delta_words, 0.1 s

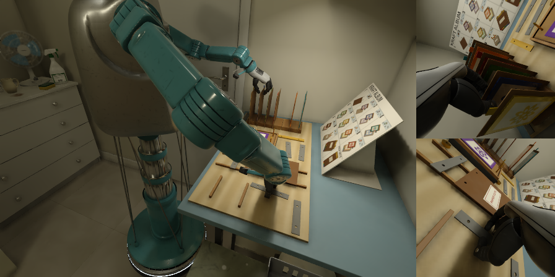R 211 535 518, 0 100 0, 50 0 87, 8, tips 18 30 106, 18 63 108, 6 43 70. L 277 356 1048, 19 91 37, -91 3 40, 15, tips 16 -32 124, 21 -62 125, 4 -62 125. Base. Camera 540, 0 52 85, 100 1 0

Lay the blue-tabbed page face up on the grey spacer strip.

R up 7 close 8t501504498i501495498m500500497 L down 2 open 1t500500500i500500500m500500500 B500500500
